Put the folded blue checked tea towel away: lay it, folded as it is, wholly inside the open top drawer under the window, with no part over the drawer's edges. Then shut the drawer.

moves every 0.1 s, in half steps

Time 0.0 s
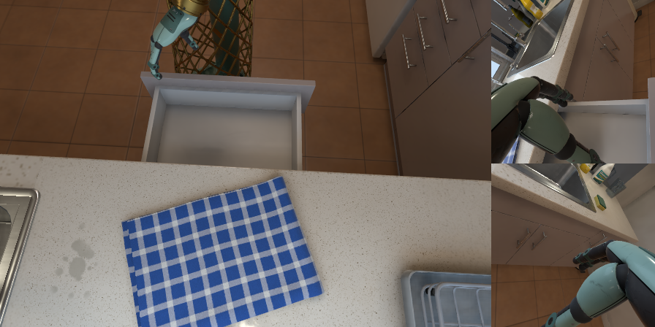C571 R386598388500600500426500433081t513490603i518589604m503590605e393547459 L466613347500600500575500567081t513510603i518411604m503411605e463539399

R501500504 L499500504
Lt506497501i500497499m500499500
Lt531478501i501492497m500492499
L502498502t549452489i503479488m500481496
Lt543430472i504473481m500470487
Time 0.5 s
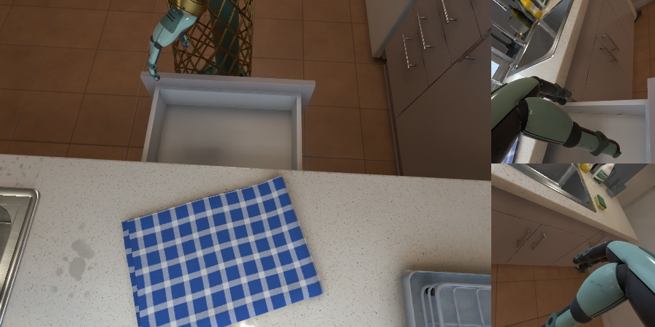C571 R386598388500600500426500433081t513490603i518589604m503590605e393547459 L466613347500600500575500567078t541493604i519403601m503402604e463539399

Lt511424460i504477481m500471483
Lt490444468i502486486m500484489
R499500504 Lt483469481i501495494m500492493
Lt487487492m500495495
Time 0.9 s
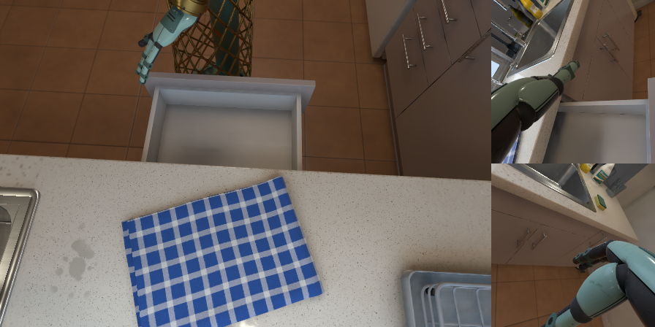C571 R386598388500600500426500433081t513490603i518589604m503590605e393547459 L466613347500600500575500567029t558421566i522382585m503376590e463539399

Lt492495498i500498497
L500502498498498500500
L502504490498496502500
L506508475495490503500
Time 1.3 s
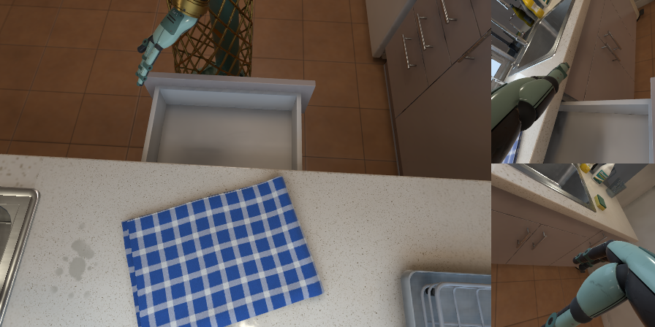C571 R386598388500600500426500433081t513490603i518589604m503590605e393547459 L466614346500600499574501568024t547413563i522382585m503371586e463540398

L510512455491482504500
L512516439489476504500
L514518427488472506500
L516520422486470507500
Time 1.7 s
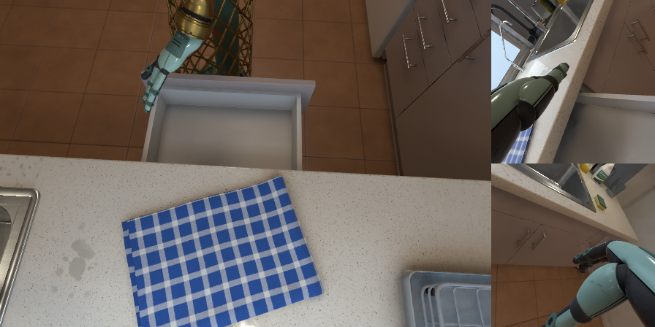C571 R386598388500600500426500433081t513490603i518589604m503590605e393547459 L468618332497600493561508579024t547413563i522382585m503371586e464543389

L516522420484468507500
L514522421484468507500
L514520421484470507500
L514520419484470507500
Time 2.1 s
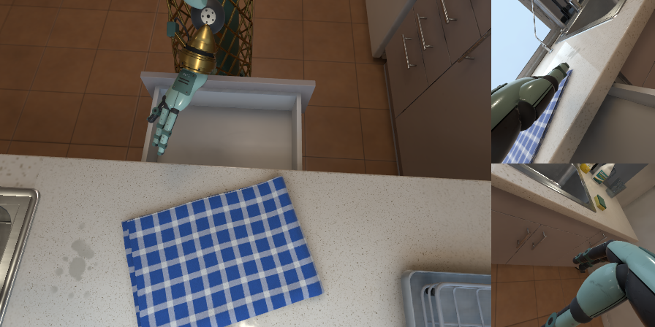C571 R386598388500600500426500433081t513490603i518589604m503590605e393547460 L471623314494598482540519590024t547413563i522382585m503371586e465550378

L514520419484468507500
L516520420484468507500
L516522420484468507500
L511524423485472505500
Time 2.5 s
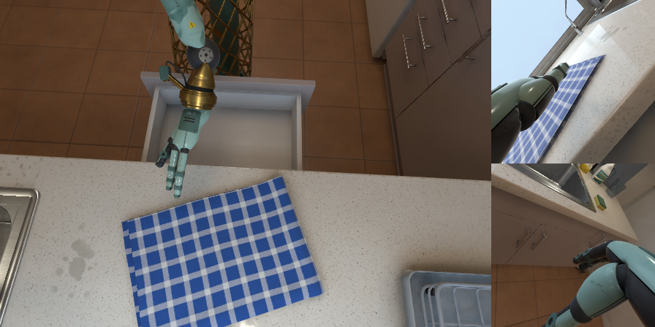C571 R386598388500600500426500433081t513490603i518589604m503590605e393546460 L474627297494596472520528594024t547413563i522382585m503371586e465560369

L509528426487478503500
L506534436491484502500
L502538447
L500536457496498501500
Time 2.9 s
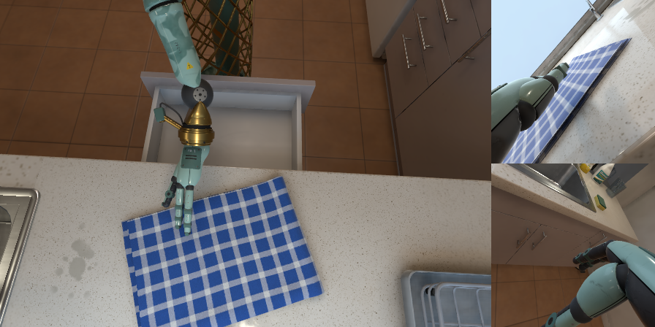C571 R386598388500600500426500433081t513490603i518589604m503590605e393546460 L475634281497594466505535594024t547413563i522382585m503371586e468574361

L500530465
L499522477
L499512487
L501504496
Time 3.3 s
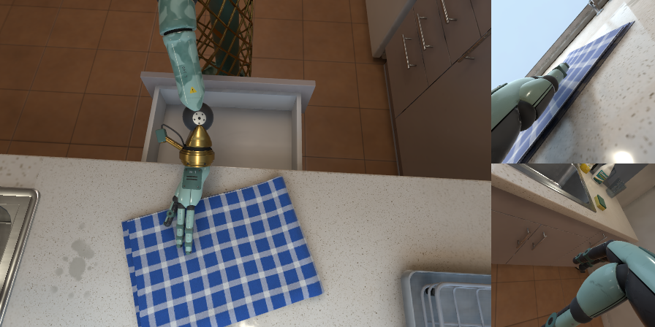C571 R386598388500600500426500433081t513490603i518589604m503590605e393546460 L475641273496593465505536593024t547413563i522382585m503371586e474582358

hold
hold
hold
hold
L500502510
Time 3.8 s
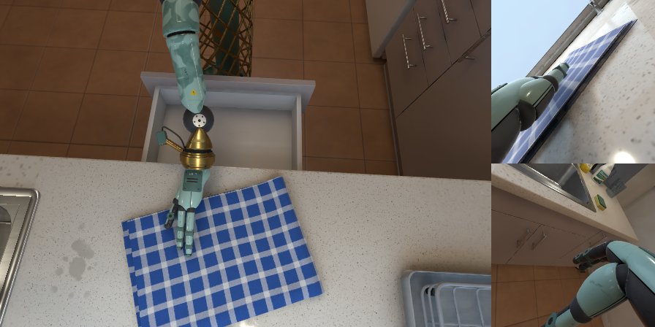C571 R386598388500600500426500433081t513490603i518589604m503590605e393546460 L475641272496593464505536593024t547413563i522382585m503371586e475583357

L504508511
L508514510
L508516510
L508518512i500498497
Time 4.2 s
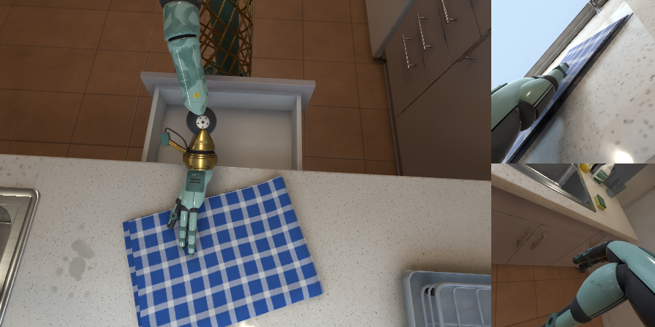C571 R386598388500600500426500433081t513490603i518589604m503590605e393546460 L476643272496593463505537593025t547413563i523380582m503371585e474585357

Li500499498
L503508507i500500499m500502502
L503506507i499500499m500503504
Li499500498
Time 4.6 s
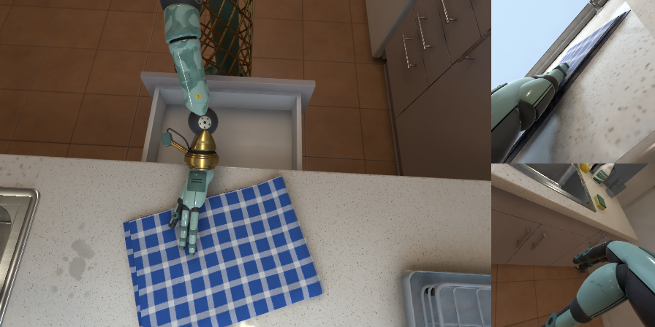C571 R386598388500600500426500433081t513490603i518589604m503590605e393547459 L476644272496593463505537593027t547413563i523378580m504369583e475587357

Li499500498
Li499500498m499504505
Li499501498m499505505
Li499500497m499505506
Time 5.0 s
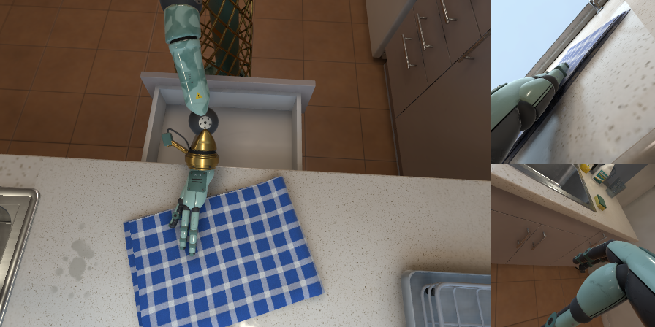C571 R386598388500600500426500433081t513490603i518589604m503590605e393547459 L476644272496593463505537593027t547413563i523378579m504369583e475587357

L500506510m499506506
L501506515i499501499m499506507
L501506521504502501500i500501502m498507508
L506506530504506501500i500501503
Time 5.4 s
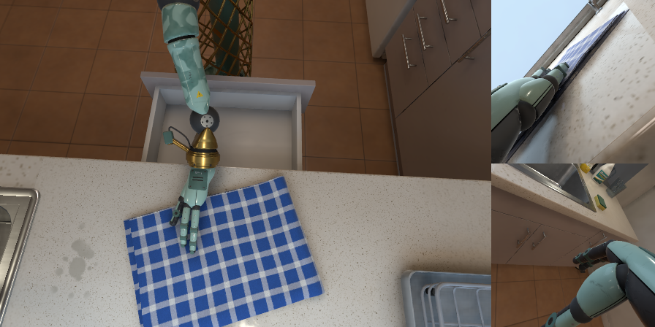C571 R386598388500600500426500433081t513490603i518589604m503590605e393547459 L477645274495593463506537593027t547413562i522378577m504368582e473586357

L506504538502510498500i500501504m499508509
L507504549502514498500i500502504m499509510
L508504553504516501500i501503504m499509510
L508504555504516501500i501503504m500509510
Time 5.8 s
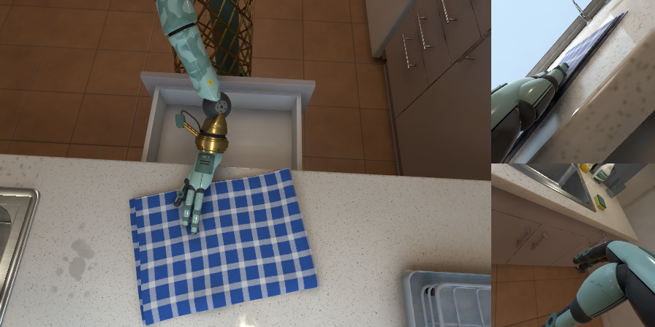C571 R386598388500600500426500433081t513490603i518589604m503590605e393547459 L478644281492593463515538591026t547413562i522379580m503370584e471581359

L508504555504516499500m500509510
L508504553506516499500m500509509
L508504553506516499500i501502503m500509509
L508504553504516501500m500509509
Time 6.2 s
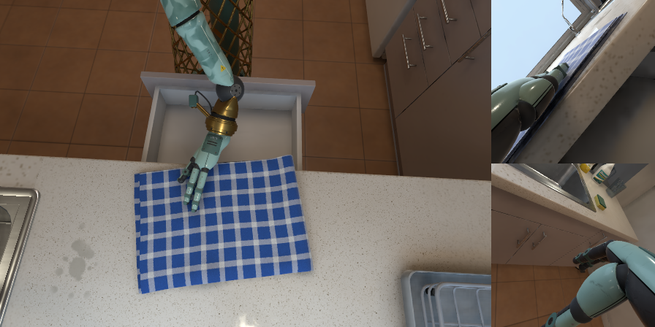C571 R386598388500600500426500433081t513490603i518589604m503590605e393547459 L480644293487593464527538589025t547413563i522379582m503371586e471576360

L507504551504516501500m500509509
L506504544504514499500
L506504538504510499500m501509508
L504504528506508499500i500501501
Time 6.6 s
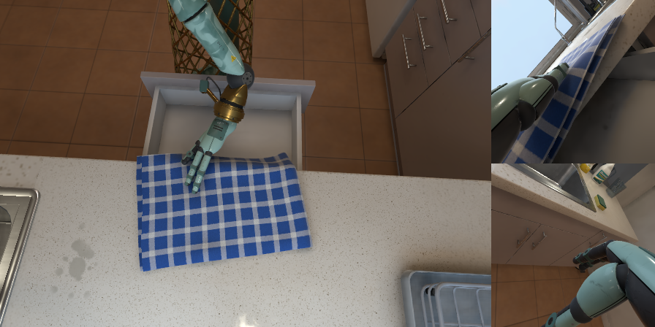C571 R386598388500600500426500433081t513490603i518589604m503590605e393547459 L482644301484592465534538586025t547413563i523380582m503372586e473573360

L502506517i500501500
L502506511504502499500i500501500
Li500501501m502508507
Li500501500m502507507
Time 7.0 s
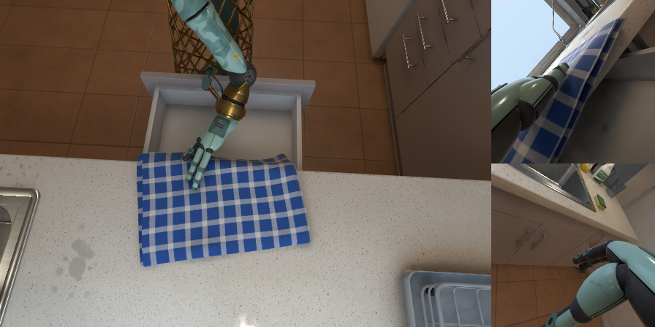C571 R386598388500600500426500433081t513490603i518589604m503590605e393547459 L482643302483593466536538585024t547413563i523381583m503372586e473573360

Li500501500
Li500501499
Li499501499
Li499501498m502506507
L499500506i499500497
L501492504i500498494
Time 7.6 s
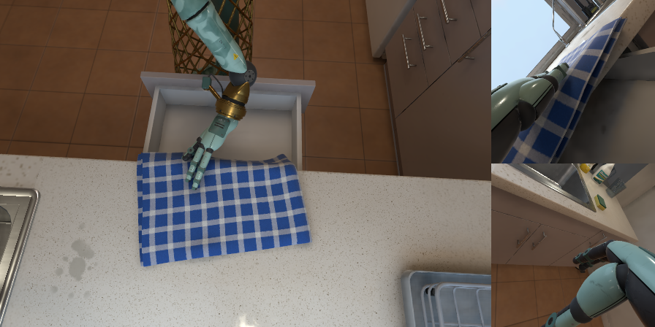C571 R386598388500600500426500433081t513490603i518589604m503590605e393547459 L482643303483593466536537586024t547413563i522381582m504372587e473572360

L511486498504494499500i500498496m501506506
L527482492502488498500i500499501
L547484484502480498500m499502502
L560490479502472498500m499497497
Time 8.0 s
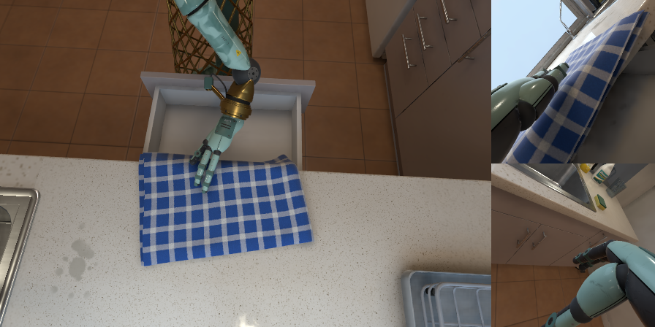C571 R386598388500600500426500433081t513490603i518589604m503590605e393547460 L488640300487593467528535589022t547413563i522379580m505377592e475571361

L565494474500470500500m499495494
L568496472500470500500m499495494
L567498474500470498500
L565502474500472498500
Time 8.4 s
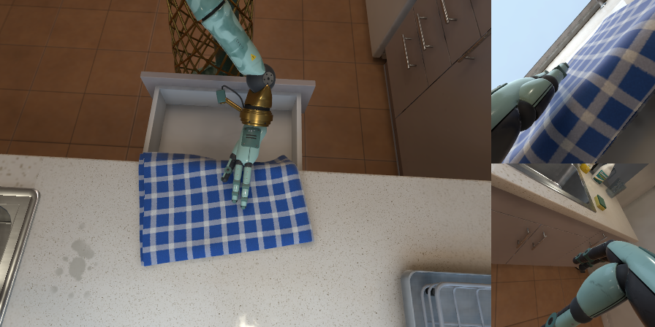C571 R386598388500600500426500433081t513490603i518589604m503590605e393547460 L503640293495594466508534594025t547413563i522380581m504372586e480573359

L556508478500478498500
L542512485498484498500
L524512493
L508510500
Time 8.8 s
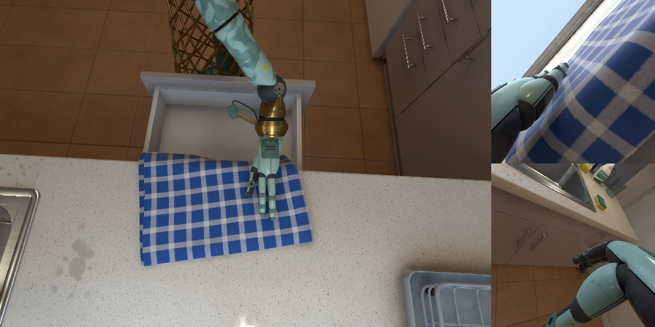C571 R386598388500600500426500433081t513490603i518589604m503590605e393547460 L513642288500594466497534594025t547413563i522380581m504372586e485577358

L502506502
L499502504500498500500
hold
hold
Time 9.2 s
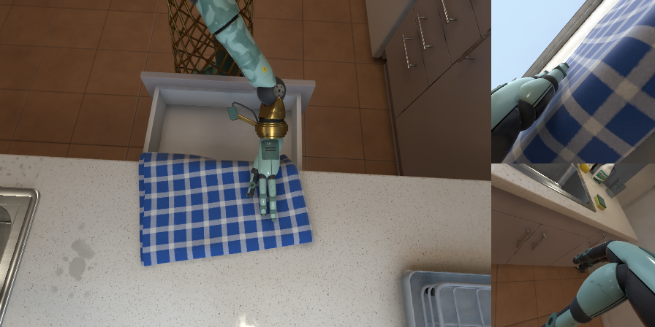C571 R386598388500600500426500433081t513490603i518589604m503590605e393547460 L513643288500594466496534594025t547413563i522379581m504371585e485578358

hold
Lm499501502
hold
hold
hold
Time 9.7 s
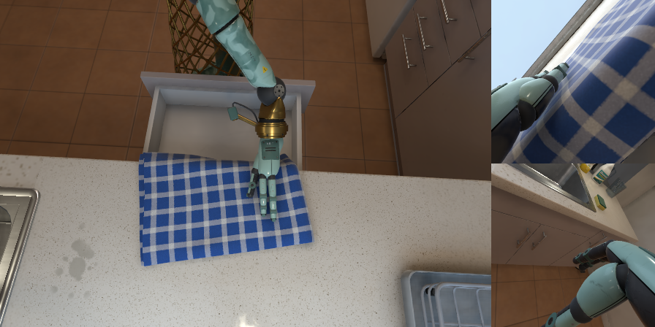C571 R386598388500600500426500433081t513490603i518589604m503590605e393547460 L513643288500594466496534594026t547413563i522379581m504370585e485578358

L499504504
L499506504m500502502
hold
L501504504i501501501
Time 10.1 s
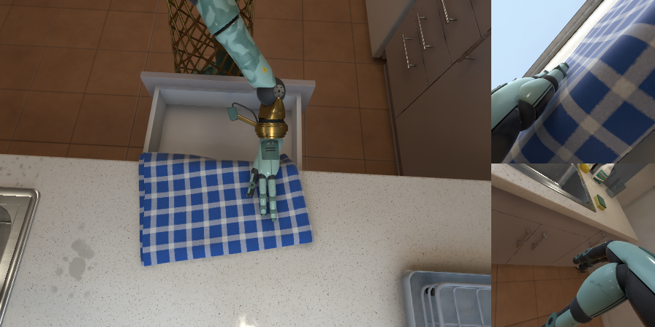C571 R386598388500600500426500433081t513490603i518589604m503590605e393547459 L513644288500594465496535594026t547413563i522379580m504370584e485579358

L501506504m500503503
L499506504502502500500i501501502m499504504
L498504500502504500500
L495504495502506500500i500502503m499505505
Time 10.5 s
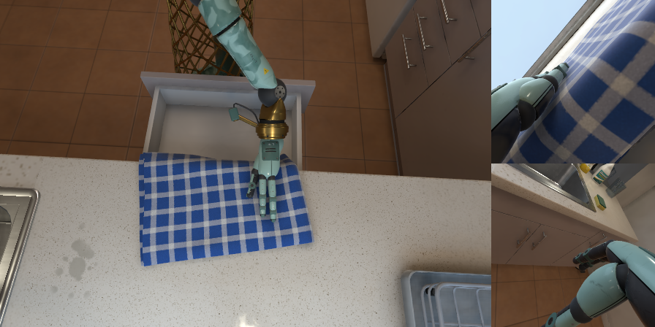C571 R386598388500600500426500433081t513490603i518589604m503590605e393547459 L513644287500594465498535594026t547413563i523378580m503370584e486579358

L491506488502512500500i500503503m500505506
L488508481504516501500
L486508478504518499500m501505506
L486508478504516499500m501506507
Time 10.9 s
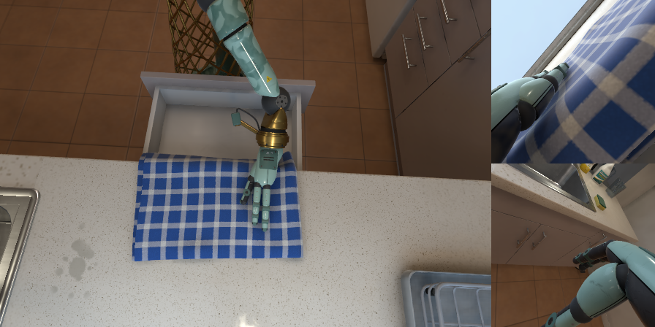C571 R386598388500600500426500433081t513490603i518589604m503590605e393547459 L510644283496593465508536593027t547413563i522378579m503369583e490583357

L489508485504512501500
R500500500 L493508494504508501500i501504504m502507508
L496508499i501504505
L497508503504502499500i501505505m502508509
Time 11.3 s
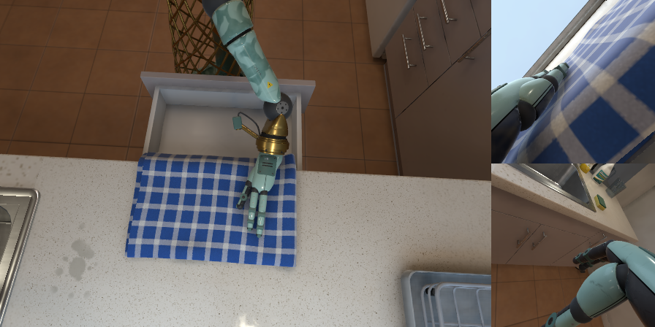C571 R386598388500600500426500433081t513490603i518589604m503590605e393547459 L509644281494593464512536592027t547413563i522378579m503369583e492586357

Li501505506
Lm502509510
hold
L499504504i501506506m502510510
L499494504m502510510
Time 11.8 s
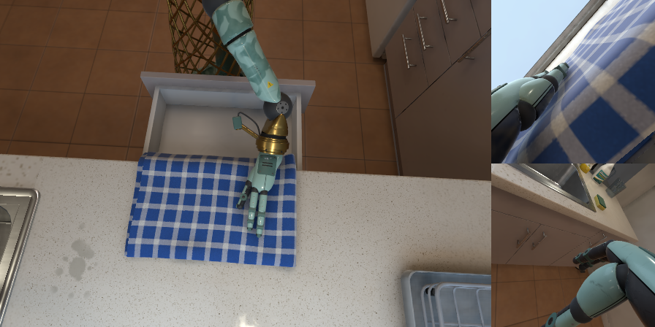C571 R386598388500600500426500433081t513490603i518589604m503590605e393547459 L509644280494593464512537592026t547413563i522379581m503370584e492586357

L493484515502502498500i501505506
L482478535494502501500m501508508
L472476553483500502500i500501501
L461482565473496502500i500497497m500499500
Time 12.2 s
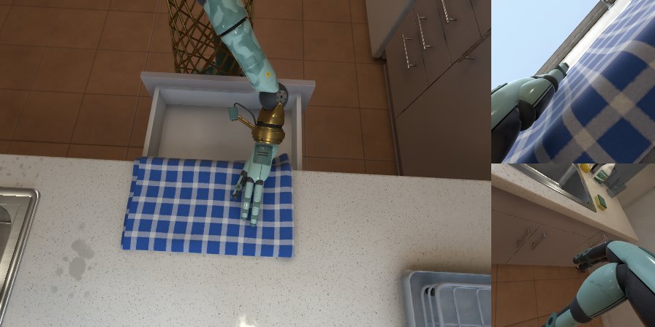C571 R386598387500600501426500433081t513490603i518589604m503590605e393547460 L506640285493590458512543590019t547413563i523384586m505379593e488577358

L456490568469496501500i499496496m499494494e456482502
L457496564467496501500i499497496
L460500561467496501500i499498498m499496495
L460500561467496503500i500500499
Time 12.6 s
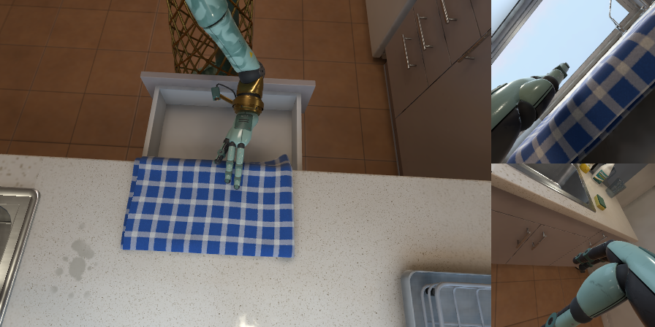C571 R386598388500600500426500433081t513490603i518589604m503590605e393547460 L497638299494577436508564576023t547413563i522380583m504375591e480575359

L462500557469496503500i500501500m500496495
L468500552473498502500i500500499
L474498541479498501500i500501500
L482498527487498501500i501497496
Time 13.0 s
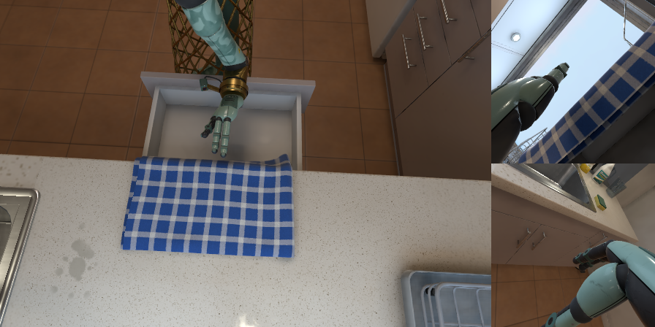C571 R386598388500600500426500433081t513490603i518589604m503590605e393547460 L490638309495562422505579562022t547413563i522383585m504374589e479579358

L490498516494500501500
Lm500501500
L499500504i500497496m500497496
Lm500497496
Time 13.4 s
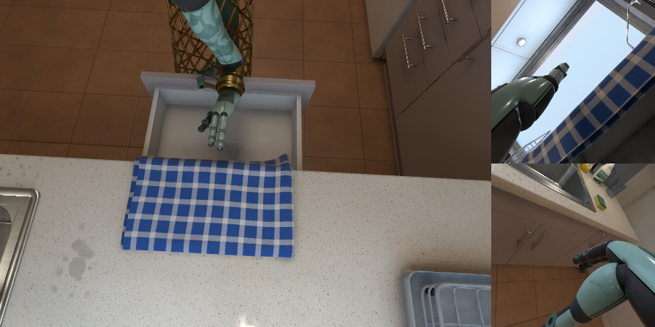C571 R386598388500600500426500433081t513490603i518589604m503590605e393547460 L489638311495560420504580560022t547413563i522382584m504375591e479580357

hold
Li500501500
L499498504498500500500i500498497
L499498506
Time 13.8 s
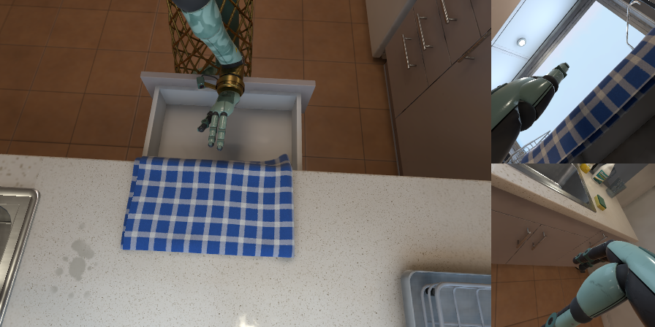C571 R386598388500600500426500433081t513490603i518589604m503590605e393547460 L488638311495559420504580559022t547413563i522383586m504374589e479580357

hold
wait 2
Lt502501500i500498498
Lt515514508i499504504m500501500
Lt519538523i497516513m500513509
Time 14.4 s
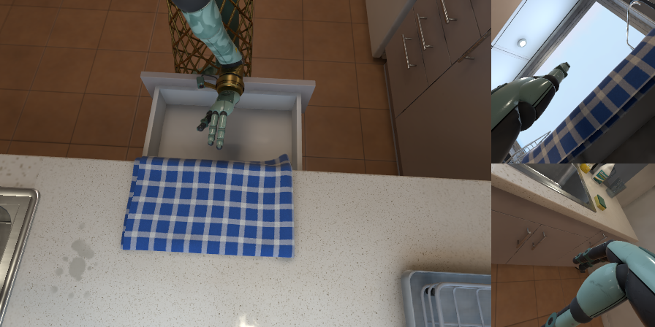C571 R386598388500600500426500433081t513490603i518589604m503590605e393547460 L488638311495559420505581559024t550415564i522382585m504374590e479580357

Lt503562537i497522517m500525514
Lt468577536i497521514m500529513
Lt450566521m500524506
Lt461541506i499509504
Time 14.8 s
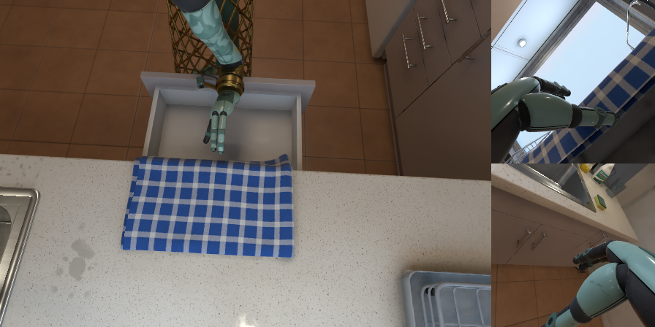C571 R386598388500600500426500433081t513490603i518589604m503590605e393547460 L488638311495559420505581559073t537490606i518405602m504404605e479580357

Lt477520498
hold
L500500498t494504499
L499500487
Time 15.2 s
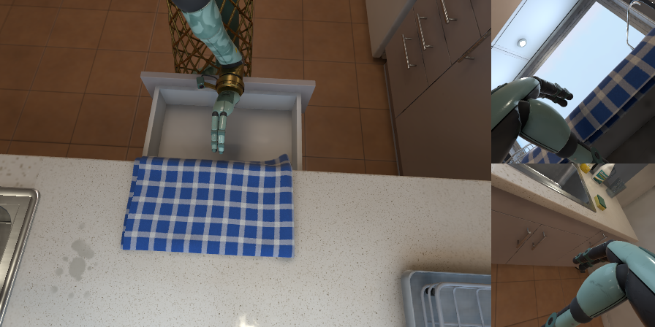C571 R386598388500600500426500433081t513490603i518589604m503590605e393547460 L488638310495559420505581559081t514510604i518410604m504410605e479580357

L496500474498500502500
L492502461494500501500
L492504453494500501500
L493502451494498501500
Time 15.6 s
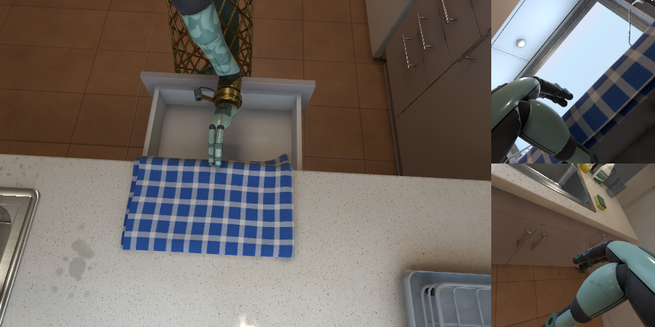C571 R386598388500600500426500433081t513490603i518589604m503590605e393547460 L487638303494557418504582557081t512510603i518410604m504410605e479582357

L494500456494498501500
L494500464496500501500
L496498474
L497498485498500500500
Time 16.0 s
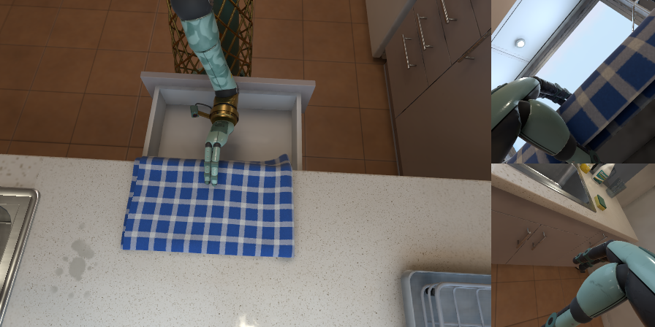C571 R386598388500600500426500433081t513490603i518589604m503590605e393546460 L485639293494554416503584554081t512510603i518410604m504410605e479585357

L499498496t500497501i500503501m500503500
L499496504
L499494506t500495501i500505501m500502500
L501494506t500489502i500508502m500502501
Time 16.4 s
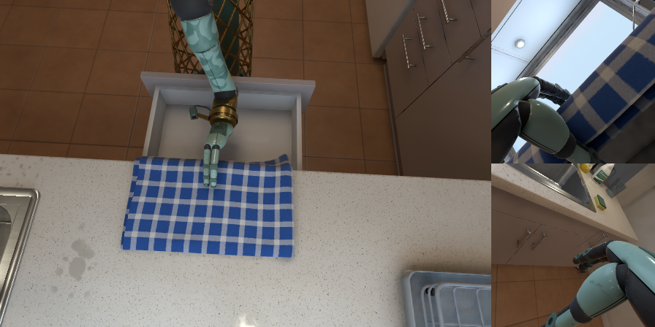C571 R386598388500600500426500433081t513490603i518589604m503590605e393546460 L485638292495553416503585553081t513507604i518413605m504413605e479585357

L500494508t500497500i500504500m500503500
L500494508t500497500i500504500m500505500
L500494508t500498500i500503500
L500494508t500497500i500504500m500505500
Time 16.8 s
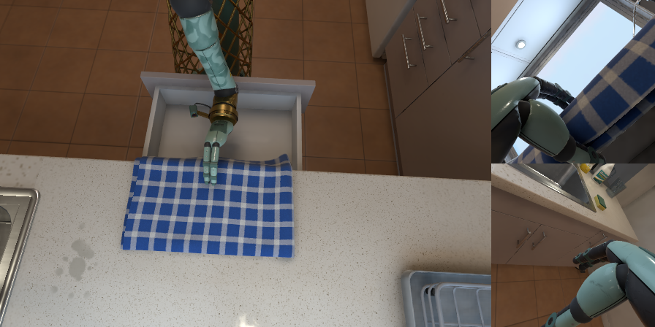C571 R386598388500600500426500433081t513490603i518589604m503590605e393547460 L485637293495553416503585553071t513502605i518420605m504417605e479584357

L500494508t500497500i500505500m500505500
L500494508t500497500m500505500
L501494506t500497500i500504500m499505500
L501494506i500505500m499505500
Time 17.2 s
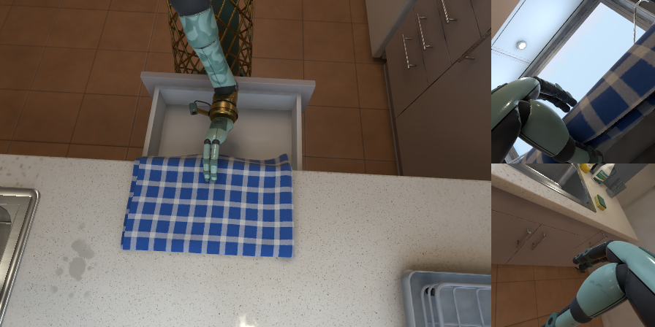C571 R386598388500600500426500433081t513490603i518589604m503590605e393547460 L485636294495553416503585553062t513498605i518425605m504423605e479583357

L500494508t500491500i500505500m500505500
L500494508i500505500m500505500
L500494508t500491499i500505500m500505500
L500494508t500504499i500505500m500505500
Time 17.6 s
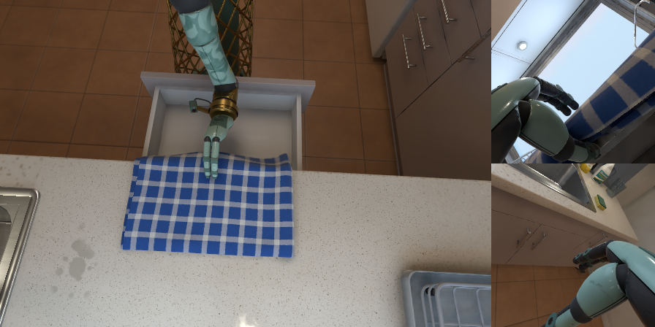C571 R386598388500600500426500433081t513490603i518589604m503590605e393547460 L485636295495553416504584553050t513492605i518430605m503428605e479582357

L501494506t500506500i500505500m500505500
L501494506i500505500m500505500
L500494508t500503500i500505500m500507500
L500494508i500505500m500505500
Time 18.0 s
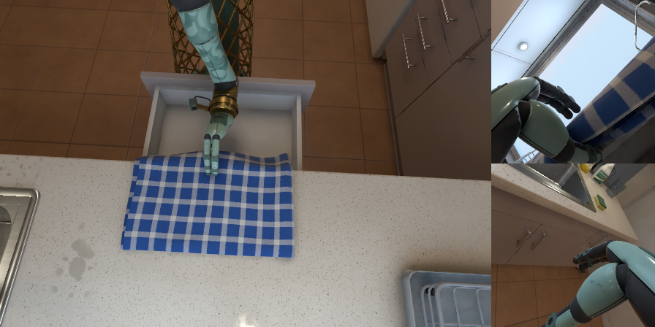C571 R386598388500600500426500433081t513490603i518589604m503590605e393547460 L485635296495553416503585553049t512496605i518436605m503434605e479581357

L500494508i500505500m500507500
L500494508i500505500
L500494508i500505500m500505500
L501494506i500505500m500505500
